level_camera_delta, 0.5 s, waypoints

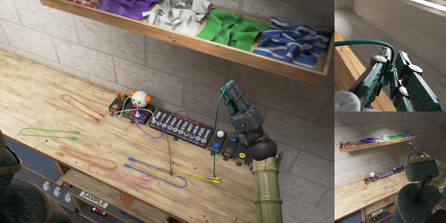R 193 688 703, -51 -69 51, 65 -70 -30, 11. Camera 2249, 0 75 66, 100 0 0

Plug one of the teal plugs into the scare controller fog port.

R501503500500500501489
